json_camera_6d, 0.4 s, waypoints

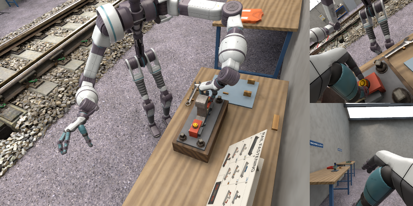R -411 237 1049, 25 96 -14, -70 8 -71, 119, tips 21 -14 152, 30 130 154, 6 130 155. L 329 -28 1240, 16 69 71, 87 24 -44, 10, tips 24 -35 153, 24 -77 155, 9 -56 78. Base. Camera 1112, -17 -68 -71
{"right": {"position": [-0.411, 0.237, 1.049], "rotation": [0.671, -0.272, -0.690, -0.699, 0.079, -0.711], "gripper": 0.119, "thumb": [0.021, -0.014, 0.152], "index": [0.030, 0.130, 0.154], "middle": [0.006, 0.130, 0.155]}, "left": {"position": [0.329, -0.028, 1.240], "rotation": [0.474, -0.682, 0.558, 0.866, 0.244, -0.436], "gripper": 0.010, "thumb": [0.024, -0.035, 0.153], "index": [0.024, -0.077, 0.155], "middle": [0.009, -0.056, 0.078]}, "base": [0.000, 0.000, 0.000]}

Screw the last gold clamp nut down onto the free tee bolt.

{"right": {"position": [-0.411, 0.236, 1.049], "rotation": [0.671, -0.273, -0.689, -0.699, 0.079, -0.711], "gripper": 0.119, "thumb": [0.021, -0.014, 0.152], "index": [0.030, 0.130, 0.154], "middle": [0.006, 0.130, 0.155]}, "left": {"position": [0.329, -0.029, 1.240], "rotation": [0.473, -0.689, 0.549, 0.865, 0.244, -0.439], "gripper": 0.014, "thumb": [0.023, -0.032, 0.153], "index": [0.024, -0.080, 0.155], "middle": [0.009, -0.056, 0.078]}, "base": [0.000, 0.000, 0.000]}
